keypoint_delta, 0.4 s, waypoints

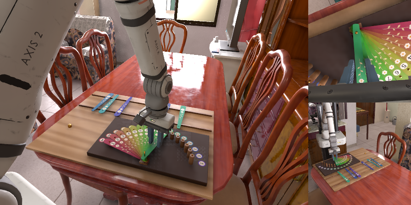R 19 450 490, 0 100 1, -86 0 51, 23. Base. Camera 513, 2 51 86, 100 -3 0

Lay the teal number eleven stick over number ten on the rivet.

R501495501508501494490501505 B500500500
